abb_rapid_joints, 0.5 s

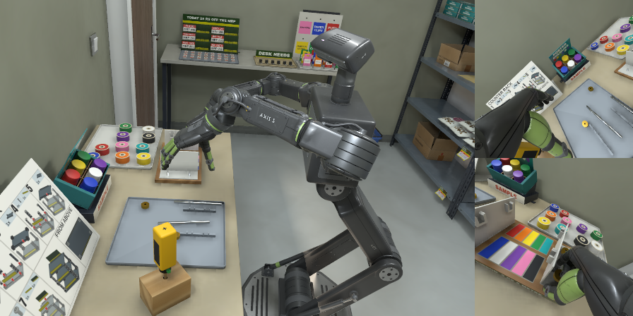R joints 70 61 -79 105 67 -49 44, 524 -217 891, -5 26 -97, 99 16 -1, 16, tips 17 26 124, 15 70 126, 6 44 74, -10 40 66, -21 39 60. L joints -13 117 30 114 98 -62 40, 450 332 1127, 1 0 -100, -100 -1 -1, 96, tips 15 12 123, 21 -106 124, 4 -106 125, -13 -107 122, -28 -104 102. Torso joints 394. Base. Camera 303 1178 1652, 2 -87 -50, -99 -8 9
T_ROB_R: MoveAbsJ [70.2,60.5,-78.6,104.5,66.7,-48.9,44.3], vmax, fine, tool0;
T_ROB_R: g_MoveTo 15.8;
T_ROB_R: Set_thumb [17.5,26.2,124.3];
T_ROB_R: Set_index [15.0,70.5,125.6];
T_ROB_R: Set_middle [6.2,43.5,74.2];
T_ROB_R: Set_ring [-10.0,40.1,66.3];
T_ROB_R: Set_little [-21.3,38.7,59.5];
T_ROB_L: MoveAbsJ [-12.6,117.4,30.0,113.5,97.6,-62.4,40.3], vmax, fine, tool0;
T_ROB_L: g_MoveTo 96.0;
T_ROB_L: Set_thumb [15.0,12.0,123.1];
T_ROB_L: Set_index [21.1,-105.7,124.2];
T_ROB_L: Set_middle [4.0,-106.2,125.3];
T_ROB_L: Set_ring [-12.6,-106.9,121.5];
T_ROB_L: Set_little [-28.1,-104.4,102.2];
Set_torso [393.8];
Set_base [0.0,0.0,0.0];

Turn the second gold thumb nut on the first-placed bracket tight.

T_ROB_R: MoveAbsJ [70.6,58.7,-77.3,95.2,73.7,-48.0,34.1], vmax, fine, tool0;
T_ROB_R: Set_thumb [15.6,25.1,124.6];
T_ROB_R: Set_index [15.3,66.1,125.1];
T_ROB_R: Set_middle [6.0,43.6,73.9];
T_ROB_R: Set_ring [-10.1,40.1,65.9];
T_ROB_R: Set_little [-20.8,38.7,58.7];
T_ROB_L: MoveAbsJ [-12.6,117.3,30.0,113.5,97.5,-62.4,40.3], vmax, fine, tool0;
Set_base [0.2,0.0,0.0];
